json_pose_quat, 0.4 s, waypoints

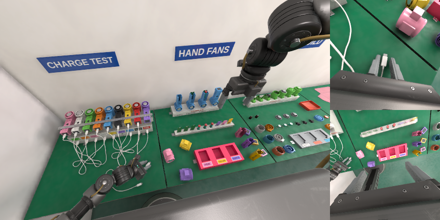R 416 -358 478, 0 0 -100, 1 -100 0, 110. L 383 57 21, 37 -57 -74, -84 -55 0, 27. Base. Camera 128 -14 838, 64 -12 -76, -18 -98 0
{"right": {"position": [0.416, -0.358, 0.478], "rotation": [0.000, -1.000, -0.004, 0.000], "gripper": 0.110}, "left": {"position": [0.383, 0.057, 0.021], "rotation": [0.172, 0.820, -0.442, 0.320], "gripper": 0.027}, "base": [0.000, 0.000, 0.000]}

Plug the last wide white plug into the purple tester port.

{"right": {"position": [0.415, -0.358, 0.479]}, "left": {"position": [0.382, 0.058, 0.017], "rotation": [0.171, 0.822, -0.439, 0.321], "gripper": 0.000}}
